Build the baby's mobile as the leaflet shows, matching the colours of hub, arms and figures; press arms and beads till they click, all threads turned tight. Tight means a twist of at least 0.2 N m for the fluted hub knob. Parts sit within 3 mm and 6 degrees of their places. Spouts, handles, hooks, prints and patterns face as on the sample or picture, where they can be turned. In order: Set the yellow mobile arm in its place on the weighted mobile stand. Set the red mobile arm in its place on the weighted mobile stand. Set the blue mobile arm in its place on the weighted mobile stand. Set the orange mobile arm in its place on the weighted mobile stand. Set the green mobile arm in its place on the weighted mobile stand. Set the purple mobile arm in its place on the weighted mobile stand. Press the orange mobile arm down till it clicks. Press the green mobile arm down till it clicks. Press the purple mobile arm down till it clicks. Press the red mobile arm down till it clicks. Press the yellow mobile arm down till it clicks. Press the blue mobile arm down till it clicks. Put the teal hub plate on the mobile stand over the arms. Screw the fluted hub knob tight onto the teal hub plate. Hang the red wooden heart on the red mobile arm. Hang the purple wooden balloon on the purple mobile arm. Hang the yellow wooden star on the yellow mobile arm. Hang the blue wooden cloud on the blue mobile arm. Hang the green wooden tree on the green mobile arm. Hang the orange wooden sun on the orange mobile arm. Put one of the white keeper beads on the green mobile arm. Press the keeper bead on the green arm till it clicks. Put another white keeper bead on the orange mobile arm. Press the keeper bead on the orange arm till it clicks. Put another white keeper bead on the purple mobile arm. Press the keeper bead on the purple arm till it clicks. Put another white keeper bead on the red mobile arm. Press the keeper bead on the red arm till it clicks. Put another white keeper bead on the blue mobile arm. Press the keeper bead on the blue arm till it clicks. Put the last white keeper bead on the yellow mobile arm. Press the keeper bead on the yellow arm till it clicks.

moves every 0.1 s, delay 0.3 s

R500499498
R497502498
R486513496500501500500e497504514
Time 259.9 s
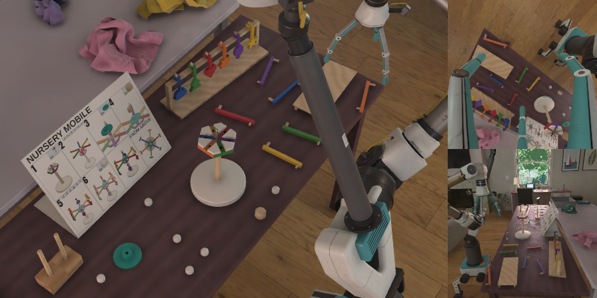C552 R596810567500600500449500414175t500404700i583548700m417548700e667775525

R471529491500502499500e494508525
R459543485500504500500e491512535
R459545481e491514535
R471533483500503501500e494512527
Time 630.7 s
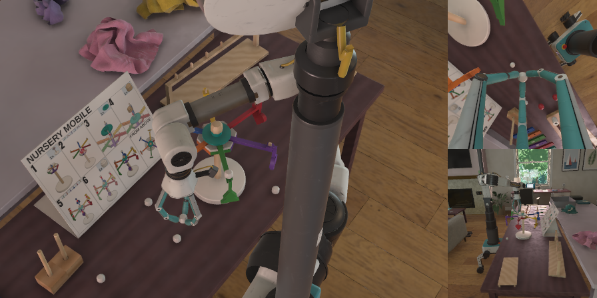C552 R475846467499600500474500403017t500486698i513508699m487508699e555755501

R491455550501499499500e504489499
R492464546e499489499
R493477540501499500500
R495493526i490496497m510495497
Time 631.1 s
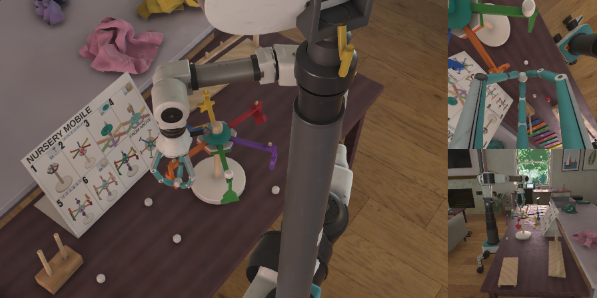C552 R472829484499600499476499403017t500486698i513508699m487508699e560752500

R497504513
R499508503
R500506500
hold
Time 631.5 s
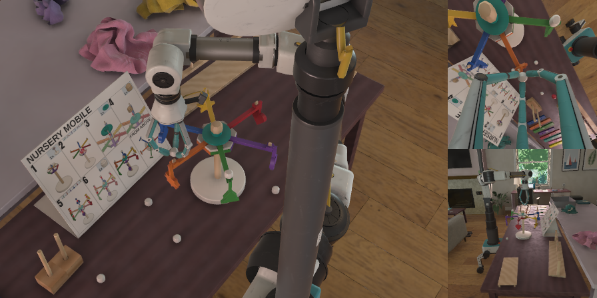C552 R470820498500600500477500403017t500486698i513508699m486508699e559749500

hold
hold
hold
R500507499
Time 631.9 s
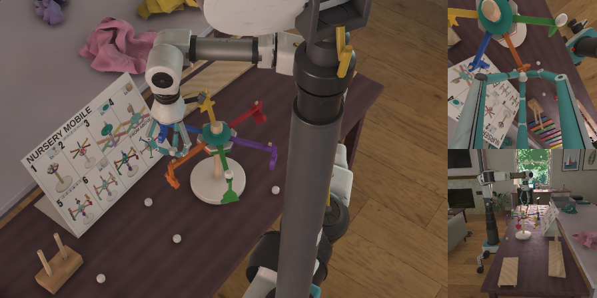C552 R469823499500600500477500403017t500486698i513508699m486508699e558749500

R500514499
R500519499
R500518499
R500515498
R500512498
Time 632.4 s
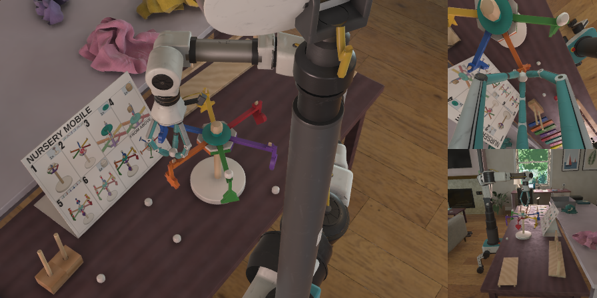C552 R469825500500600500477500403017t500486698i513508699m486508699e558750500

R500507498
Rt500505499i491494497m511495496
hold
hold
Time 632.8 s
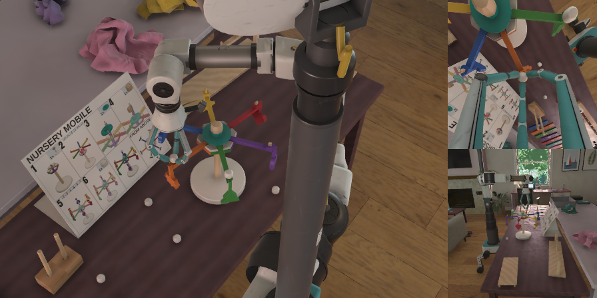C552 R469831500500600500477500403017t500486698i513508699m486508699e558752500

hold
hold
R501500499
hold
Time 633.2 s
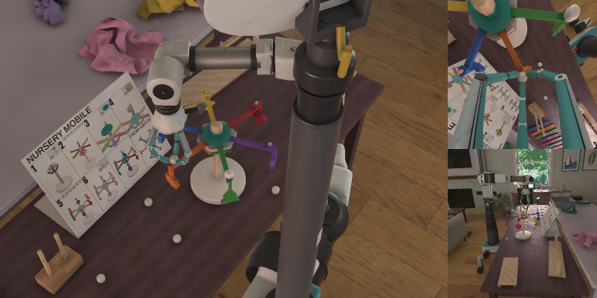C552 R469832500500600500477500403017t500485699i513507699m487508699e558752500

hold
Rt500503499i495498498m505497498
Rt500499500i500500501m500499500
Ri501500500m499500500
Rt500498500i501501500m499501500
R500499499t500498500i502501499m499501500
Rt500497500i503501500m498501500
Rt500491500i508504500m493504500
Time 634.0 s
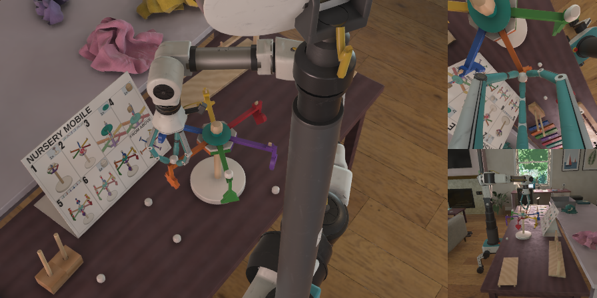C552 R469832500500600500477500403020t500484699i514508699m485509699e558752500

Rt500486500i512507500m488507500
Rt500483501i515509501m485509501
Rt500483501i515509501m484509501
Rt500488500m489506500
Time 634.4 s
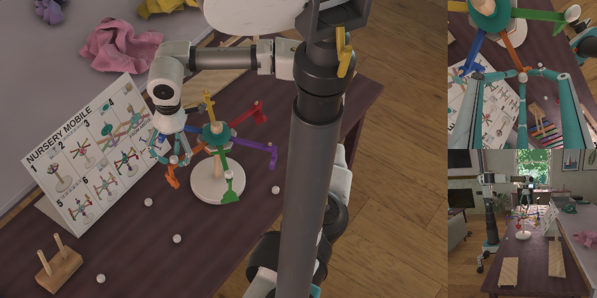C552 R469832500500600500477500403028t500479699i518510699m482511699e558752500

Ri506504500
Rt500498500
hold
R500502498
